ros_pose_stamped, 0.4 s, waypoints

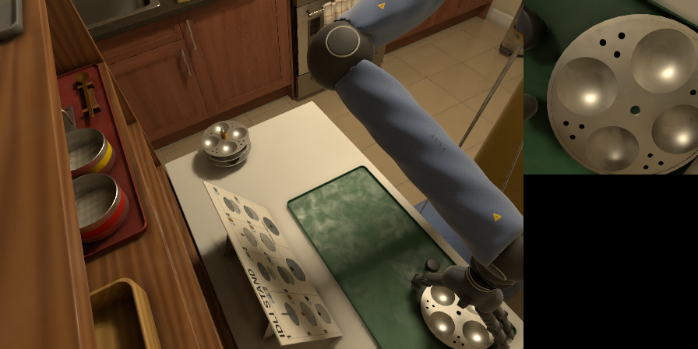R 599 79 32, 0 -1 -100, -14 99 -1, 152, tips 0 -81 176, 15 121 160, -15 121 160. Camera 1028 28 912, -33 -52 -79, -76 64 -11
pose: {position: {x: 0.5985, y: 0.0788, z: 0.0322}, orientation: {x: -0.071, y: 0.997, z: -0.004, w: 0.001}}
gripper: {position: 0.1523}
thumb: {thumb_x: 0.0000, thumb_y: -0.0812, thumb_z: 0.1763}
index: {index_x: 0.0152, index_y: 0.1206, index_z: 0.1601}
middle: {middle_x: -0.0152, middle_y: 0.1207, middle_z: 0.1601}

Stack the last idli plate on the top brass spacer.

pose: {position: {x: 0.5975, y: 0.0823, z: 0.0217}, orientation: {x: -0.071, y: 0.997, z: -0.003, w: 0.002}}
thumb: {thumb_x: 0.0000, thumb_y: -0.0809, thumb_z: 0.1763}
index: {index_x: 0.0152, index_y: 0.1207, index_z: 0.1600}
middle: {middle_x: -0.0152, middle_y: 0.1208, middle_z: 0.1600}
